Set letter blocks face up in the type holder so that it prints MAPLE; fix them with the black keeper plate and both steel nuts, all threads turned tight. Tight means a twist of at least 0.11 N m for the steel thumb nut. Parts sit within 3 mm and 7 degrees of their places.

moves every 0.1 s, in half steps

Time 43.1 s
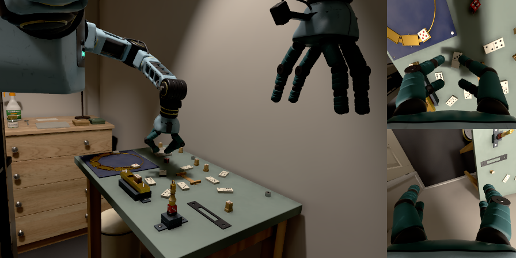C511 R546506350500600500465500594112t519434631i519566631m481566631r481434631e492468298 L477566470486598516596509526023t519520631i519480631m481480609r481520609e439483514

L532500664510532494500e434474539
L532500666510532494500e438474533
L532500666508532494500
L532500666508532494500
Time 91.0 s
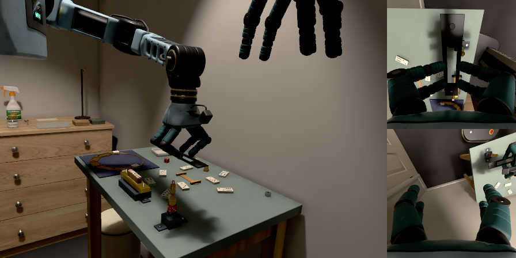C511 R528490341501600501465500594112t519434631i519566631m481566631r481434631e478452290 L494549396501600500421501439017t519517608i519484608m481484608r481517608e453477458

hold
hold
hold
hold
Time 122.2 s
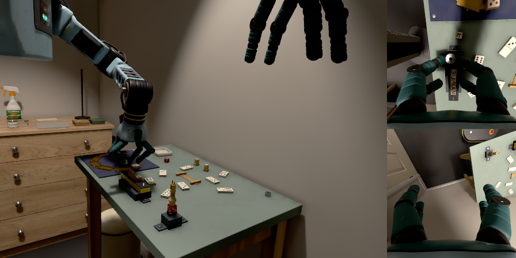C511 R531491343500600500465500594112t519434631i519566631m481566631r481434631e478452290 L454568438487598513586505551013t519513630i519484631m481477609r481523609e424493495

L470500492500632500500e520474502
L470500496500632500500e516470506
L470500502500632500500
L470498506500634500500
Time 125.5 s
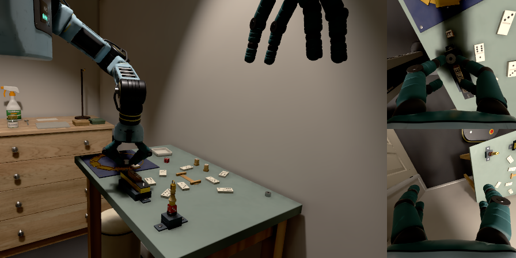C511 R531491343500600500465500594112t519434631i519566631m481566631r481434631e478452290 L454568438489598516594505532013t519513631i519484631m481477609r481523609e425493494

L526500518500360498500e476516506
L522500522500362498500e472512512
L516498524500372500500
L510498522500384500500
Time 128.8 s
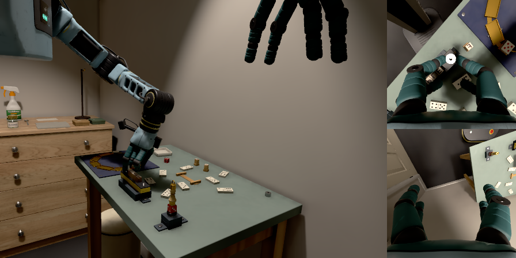C511 R531491343500600500465500594112t519434631i519566631m481566631r481434631e478452290 L457573442467594505516500599013t519513631i519484631m481477609r481523609e423498491

L496506502
L498506500
L498504500500500496500
L498502500500500494500
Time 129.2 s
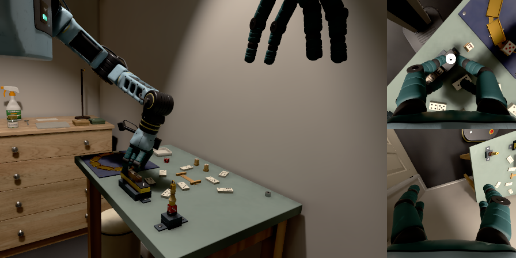C511 R531491343500600500465500594112t519434631i519566631m481566631r481434631e478452290 L457574442468595505515500599013t519513631i519484631m481477609r481523609e423499491

L498502502498500492500
L496502502498500492500t499501501
hold
L498502502500500496500t499501502
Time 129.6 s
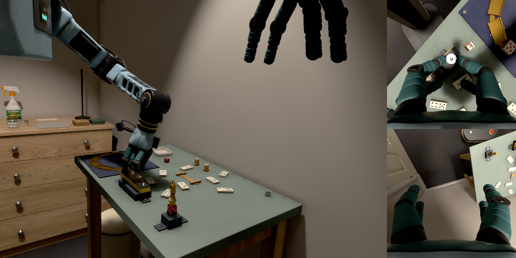C511 R531491343500600500465500594112t519434631i519566631m481566631r481434631e478452290 L457574442471596504515501599013t518514631i519485631m481477609r481523609e421499492

hold
L498504502500500498500t499500501
L498504502t500499500
Lt500499499
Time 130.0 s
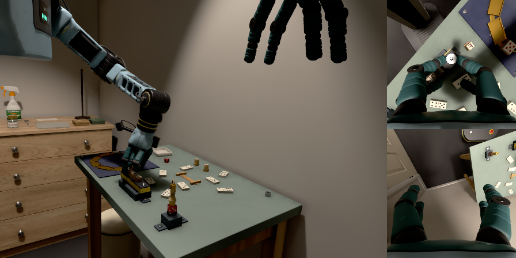C511 R531491343500600500465500594112t519434631i519566631m481566631r481434631e478452290 L457573442472596504515500599013t518514632i519485631m481477609r481523609e421499492

Lt500498498
Lt500498498
L498500502t500498498
Lt500497498
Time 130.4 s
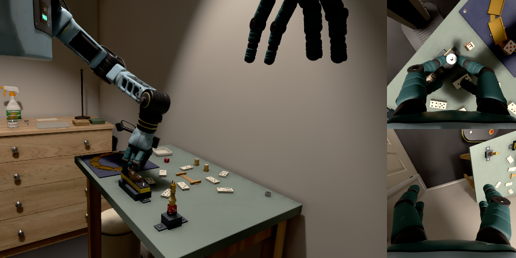C511 R531491343500600500465500594112t519434631i519566631m481566631r481434631e478452290 L457574442472596504515500599014t519515630i519485631m481477609r481523609e421499492

Lt500496499
Lt500495500
Lt500494501
Lt500494501
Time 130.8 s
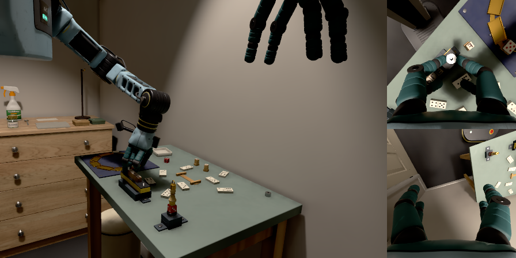C511 R531491343500600500465500594112t519434631i519566631m481566631r481434631e478452290 L457574442472596504515500599013t519514631i519485631m481477609r481523609e421499492

Lt500494500
Lt500501500i500496500
Lt500515499i500490500
Lt500512497i500491499
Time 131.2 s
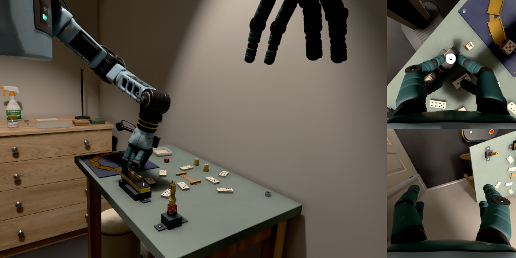C511 R531491343500600500465500594112t519434631i519566631m481566631r481434631e478452290 L457573442472596504515500599019t519516632i519481631m481477609r481523609e421498492

Lt500513497i500493499
Lt500504499i500497500
Lt500499501i500501500
Lt500496501
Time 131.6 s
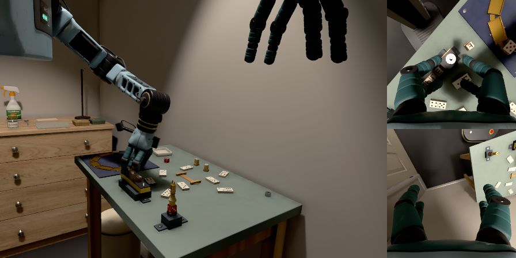C511 R531491343500600500465500594112t519434631i519566631m481566631r481434631e478452290 L457574442472596504515500599034t519526631i519475631m481477609r481523609e421499492

Lt500496501i500503500
hold
hold
L498488502
L498476502
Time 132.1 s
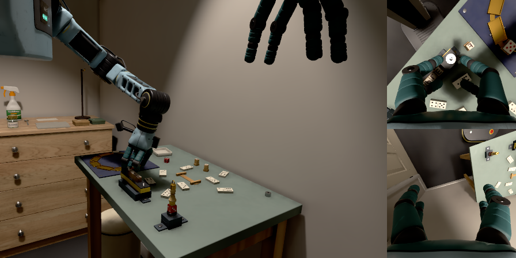C511 R531491343500600500465500594112t519434631i519566631m481566631r481434631e478452290 L457574442472596504515500599029t519523631i519478631m481477609r481523609e421498492

L498452500
L496436500
L496436500
L498448500
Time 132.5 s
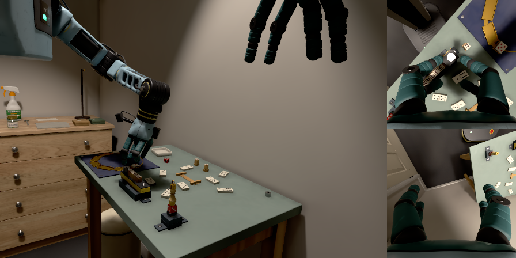C511 R531491343500600500465500594112t519434631i519566631m481566631r481434631e478452290 L457567442472596504515500599029t519523631i519478631m481477609r481523609e421496495

L498468502
hold
L498492502
hold
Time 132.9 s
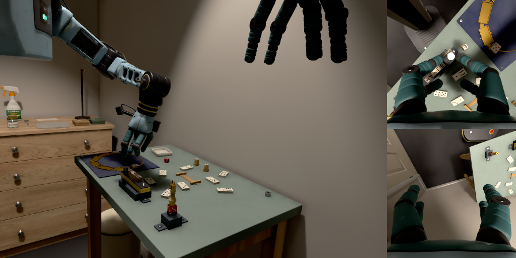C511 R531491343500600500465500594112t519434631i519566631m481566631r481434631e478452290 L457562442472596504515500599029t519523631i519478631m481477609r481523609e421495495

L498498500
hold
B501500499
B507496490
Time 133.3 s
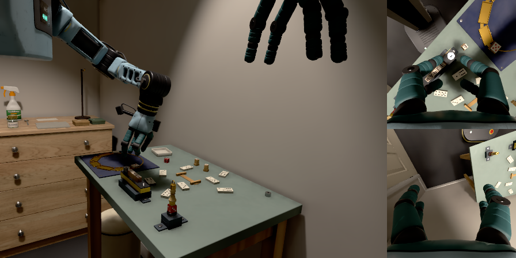C511 R531491343500600500465500594112t519434631i519566631m481566631r481434631e478452290 L457561442472596504516500599029t519523631i519478631m481477609r481523609e421495495

B518489473
B531481455
B540475442
B543472436
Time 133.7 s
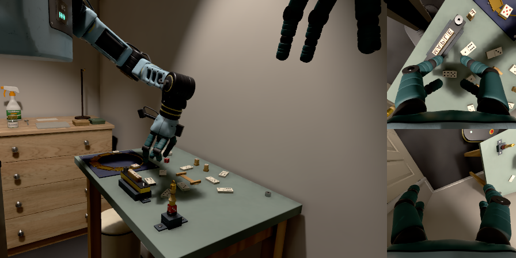C511 R539491321500600500478500598112t519434631i519566631m481566631r481434631e480452278 L480561430473596508529501596029t519523631i519478631m481477609r481523609e446495489

B541473438
B535478447
B525485463
B512493482
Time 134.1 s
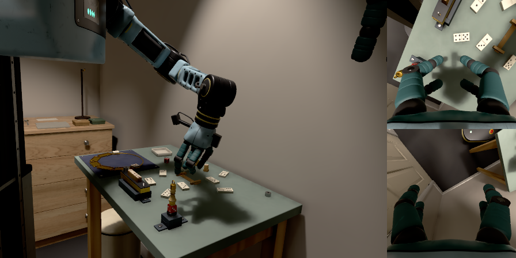C511 R545492297500600501491499600112t519434631i519566631m481566631r481434631e478452262 L500561413474596512541500591029t519523631i519478631m481477609r481523609e478495475

hold
hold
hold
hold
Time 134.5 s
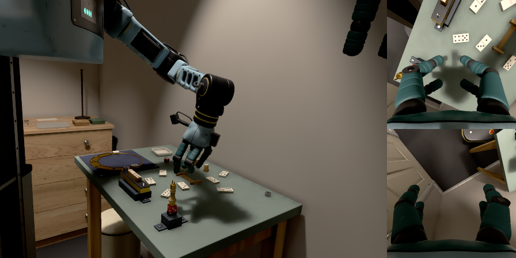C511 R543490299500600500491500600112t519434631i519566631m481566631r481434631e479452261 L499561414474596511542500591029t519523631i519478631m481477609r481523609e479495475

hold
hold
hold
hold
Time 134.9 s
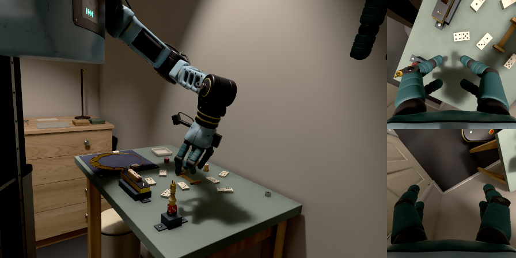C511 R544491298500600500491500600112t519434631i519566631m481566631r481434631e479452261 L500561414474596512542500591029t519523631i519478631m481477609r481523609e480495474

hold
hold
hold
hold
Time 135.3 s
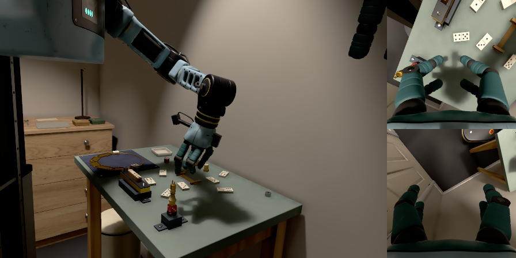C511 R544491298500600500491500600112t519434631i519566631m481566631r481434631e479452261 L500561414474596512542500591029t519523631i519478631m481477609r481523609e480495474

hold
L506498504500506500500
L516498506500514498500
L538498512498528498500
